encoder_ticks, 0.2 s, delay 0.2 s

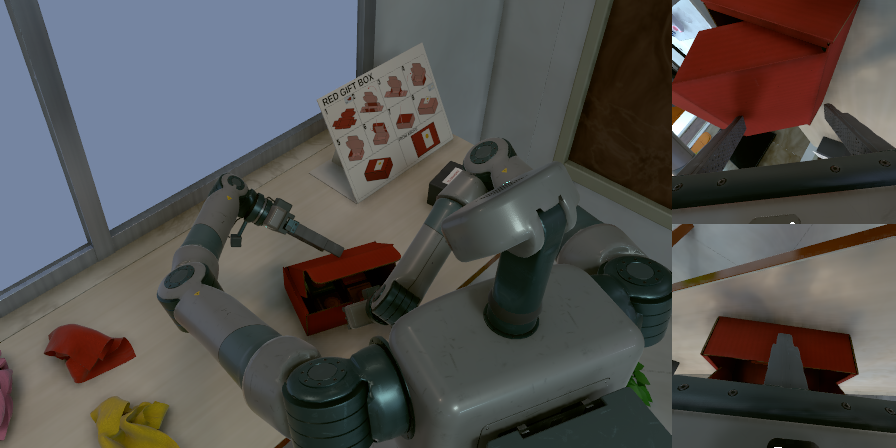R joints 82 9 -121 125 -147 92 128, 515 -3 48, 62 -1 -79, 1 100 0, 0. L joints 68 18 -72 51 -55 86 -48, 661 11 124, -41 -74 -54, 79 0 -61, 122. Torso joints 795. Base. Camera -373 413 1233, 68 -28 -68, -38 -93 0
2985,2150,676,3465,374,3096,3508,0,2818,2257,1225,2630,1421,3023,1501,122,795,0,0,2048

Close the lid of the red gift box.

2986,2152,675,3465,372,3093,3507,0,2795,2283,1224,2693,1406,2982,1503,122,795,0,0,2048
